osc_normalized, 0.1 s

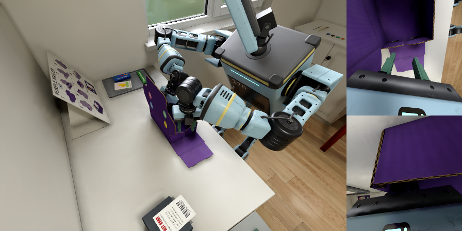R 540 -213 842, 55 -12 -82, 12 99 -6, 20. L 551 24 928, 0 -2 -100, -87 50 -1, 46. Base. Camera 872 386 1512, -40 -56 -72, -81 59 -1

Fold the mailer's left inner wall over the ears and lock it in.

[0.000, 0.000, 0.000, 0.000, 0.000, 0.000, 0.63, 0.008, 0.077, -0.008, -0.018, -0.013, -0.216, 0.16, 0.000, 0.000, 0.000]
